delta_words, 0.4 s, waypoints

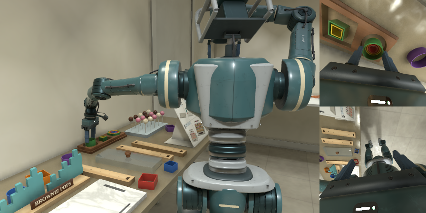R 286 25 1109, 0 100 0, 99 0 -17, 110. L -404 465 1304, -10 99 3, -24 0 -97, 56. Base. Camera 527, 0 21 98, 100 2 0

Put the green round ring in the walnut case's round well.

L down 10 close 3
